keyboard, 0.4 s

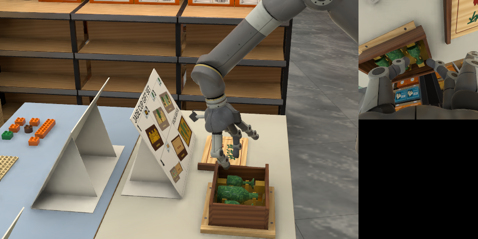R 149 828 1479, 25 97 -4, 52 -10 85, 41, tips 0 -34 176, 30 119 162, 0 31 178, -30 119 162. Camera 951, 0 43 90, 100 1 0

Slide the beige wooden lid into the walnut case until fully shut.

> a14 r4 w41 k8 e28 j3 index 0 2 -2 ring 0 5 -4
